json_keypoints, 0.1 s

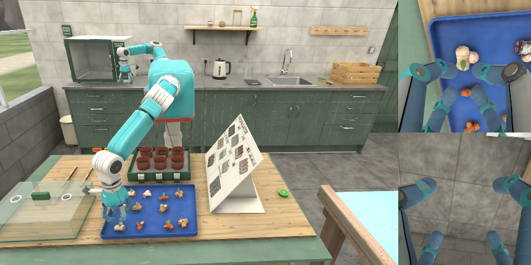R 326 -394 246, 0 -1 -100, 64 77 0, 80, tips 0 -46 123, 46 0 123, 0 47 123, -47 0 123. L 217 805 83, -1 -1 -100, 59 -81 0, 27, tips 0 20 122, 19 0 122, 0 -20 122, -20 0 122. Base. Camera 39 1416 692, -14 -88 -45, -99 14 2
{"right": {"points": [326.2, -393.2, 365.7, 294.1, -431.9, 245.9, 358.2, -355.7, 245.5], "thumb": [0.0, -46.5, 123.1], "index": [46.5, 0.0, 122.9], "middle": [0.0, 46.5, 123.1], "ring": [-46.5, 0.0, 123.1]}, "left": {"points": [218.0, 805.9, 202.9, 230.8, 786.1, 83.0, 203.5, 823.7, 82.9], "thumb": [0.0, 20.2, 122.3], "index": [19.4, 0.0, 122.0], "middle": [0.0, -19.7, 122.1], "ring": [-19.5, 0.0, 122.0]}, "base": [0.0, 0.0, 0.000]}

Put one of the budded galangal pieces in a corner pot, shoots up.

{"right": {"points": [325.9, -393.5, 365.7, 293.8, -432.2, 245.9, 357.9, -356.1, 245.5], "thumb": [0.0, -47.0, 123.0], "index": [46.8, 0.0, 122.9], "middle": [0.0, 46.2, 123.1], "ring": [-46.3, 0.0, 123.0]}, "left": {"points": [217.6, 805.9, 198.9, 231.5, 785.3, 78.9, 202.0, 825.9, 79.0], "thumb": [0.0, 21.8, 122.5], "index": [21.3, 0.0, 122.8], "middle": [0.0, -22.2, 122.9], "ring": [-22.0, 0.0, 122.8]}, "base": [0.2, 0.0, 0.000]}
